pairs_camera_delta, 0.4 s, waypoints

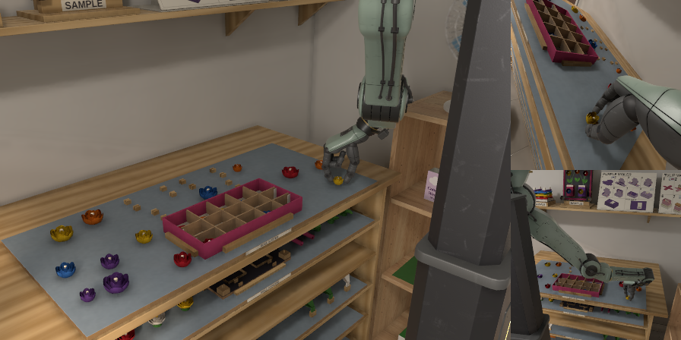R 249 22 1451, 1 91 41, -98 -7 18, 14, tips 20 32 149, 21 77 150, 8 52 86, -13 49 77. Base. Camera 1506, 0 -91 -41

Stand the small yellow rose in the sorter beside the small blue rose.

position x=-24 y=-35 z=-40 rotation rx=+0.2 ry=-2.9 rz=-1.4 grip=-14 thumb thumb_x=+1 thumb_y=+6 thumb_z=-1 index index_x=+1 index_y=-4 index_z=+0 middle middle_x=+0 middle_y=+0 middle_z=-4 ring ring_x=+0 ring_y=+1 ring_z=-4 | base forward=+0 left=+0 turn_left=+0.0
